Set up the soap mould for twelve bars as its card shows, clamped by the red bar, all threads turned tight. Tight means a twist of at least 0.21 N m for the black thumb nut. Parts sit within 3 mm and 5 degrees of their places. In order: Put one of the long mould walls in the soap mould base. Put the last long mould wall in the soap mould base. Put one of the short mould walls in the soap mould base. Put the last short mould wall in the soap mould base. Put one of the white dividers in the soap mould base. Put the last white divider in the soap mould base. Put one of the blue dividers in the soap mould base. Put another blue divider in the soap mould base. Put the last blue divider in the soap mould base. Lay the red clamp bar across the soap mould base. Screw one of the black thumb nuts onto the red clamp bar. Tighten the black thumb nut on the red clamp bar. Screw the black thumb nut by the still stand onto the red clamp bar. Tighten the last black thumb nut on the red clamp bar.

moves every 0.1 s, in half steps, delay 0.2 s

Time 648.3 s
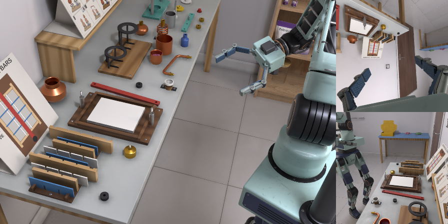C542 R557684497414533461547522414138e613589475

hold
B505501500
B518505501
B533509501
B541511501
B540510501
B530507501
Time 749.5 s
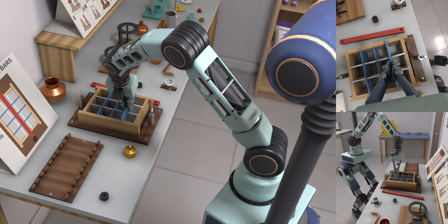C542 R474743523508594533596501473003e517627447

R500512500
R500512500
R500512500
R500510500
R500508500
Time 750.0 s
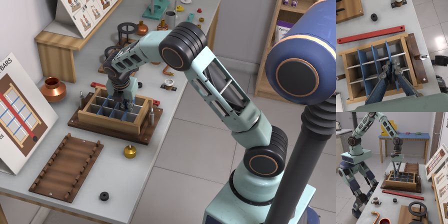C542 R474746523509594533596501473003e515629447

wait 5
R500500500500500500500
hold
hold
hold
R500500500500500500511
hold
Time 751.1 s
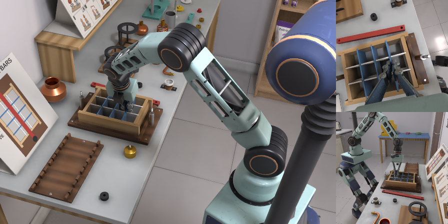C542 R474747523509594534596501473003e515629447

hold
hold
hold
hold
R500488500
R500474500500498500500
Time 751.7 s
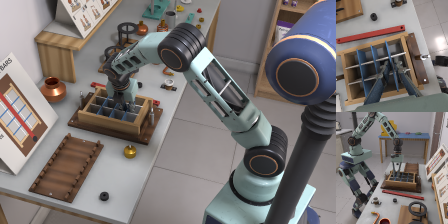C542 R474747523509594534596501473017e515629447

R502454508500490500500
R506446519498476499516
R511456538498454499500
R515472556500432500500
R519484565500422500500
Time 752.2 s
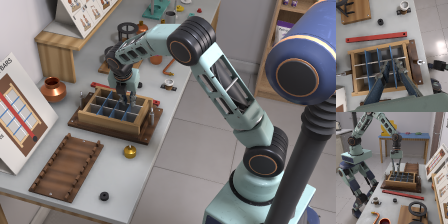C542 R475736528502594535600501492027e523623449

R521490566500418500500
R519494565501416503500
R517496564501418503500
R519500565501418503500
R518508562501420503500
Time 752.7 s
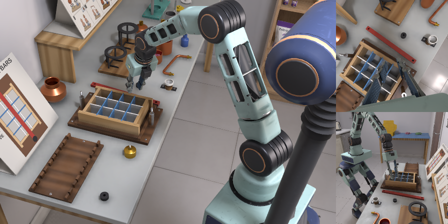C542 R481733545477593528578500562033e544621469

R515524552501434503500
R510540535499452502500
R504542518500474500500
R503534506
R499518497
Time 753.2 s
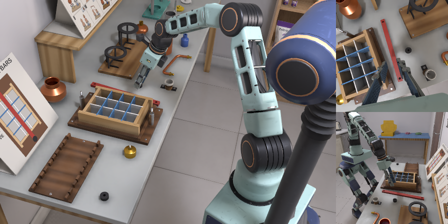C542 R485740558466593513537500593033e557632489

hold
R500500500
hold
hold
R496516503499500502500
R490532506501500503500
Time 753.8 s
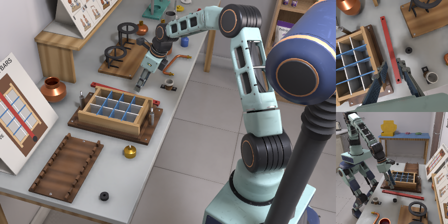C542 R485742558466593514536500593033e557633489

R487552511
R485560510
R492554507
R498538504502500501500
R499518502
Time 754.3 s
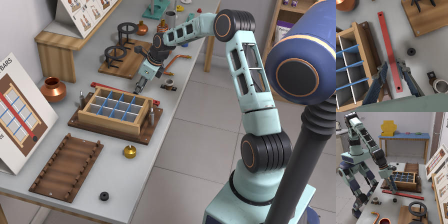C542 R482755560465593513536500593033e554641495

hold
R500502500
hold
R500502500500500500490
R500502500500500500490
R500502500500500500490
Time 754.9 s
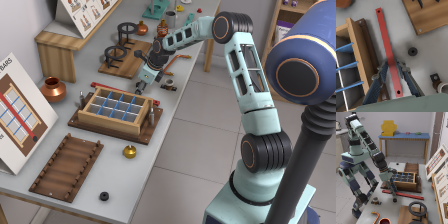C542 R482757560464592514536500593032e554642496

R502500501500500500475
hold
hold
hold
hold
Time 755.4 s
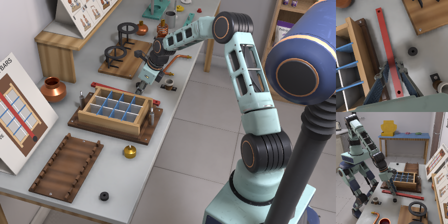C542 R482757560464592514536500593021e554642496

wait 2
R500484500
R500464500
R500444500
R499430502
R499424502
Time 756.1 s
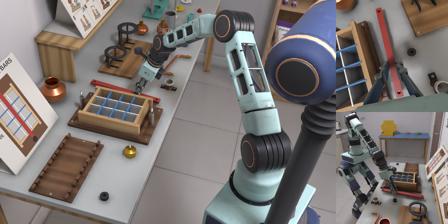C542 R482751560464592514536500593021e555638494

R498422499
R499424490
R497428476
R492448443499496502500
R488468414501492503500
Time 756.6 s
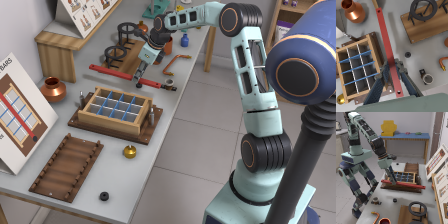C542 R482730557464592514536500593021e557629486

R488486398501492503500
R488494393499492502500
R489504398500492500500
R490510410500492500500
R494520440
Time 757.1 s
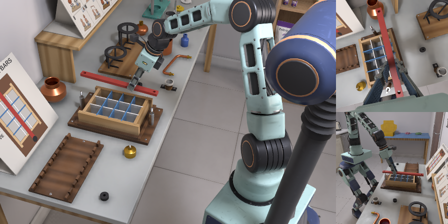C542 R478726531461591513530499596021e560616471

R497526471497498501500
R499518490
hold
hold
hold
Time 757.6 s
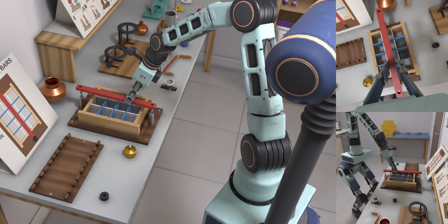C542 R477730522461591511527500596021e559615469

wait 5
R501502503
R503506504
R504508505
R502508501
R500506500
R499504502
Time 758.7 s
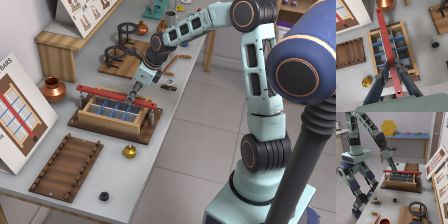C542 R478732523461591511527500596021e559616470

R499504502
R500506500
R501506498
R501506498
R501506498
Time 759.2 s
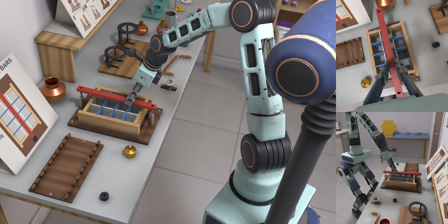C542 R477733524461591511527500596021e559617471

R500506500501500498500
R501506503499500497500
R500508500498500495500
R500508500
R501510498
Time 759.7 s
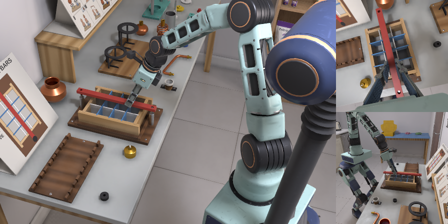C542 R477735524462592511527500596021e557617471

R502510501
R500512500
R500512500
R500516500
R500522500
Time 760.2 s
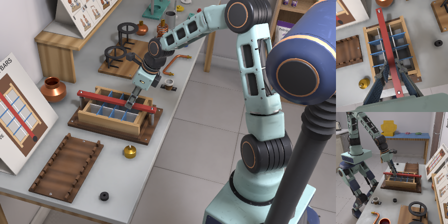C542 R477737524463592511527499596021e556618472

R499502502500500500500
hold
hold
hold
hold
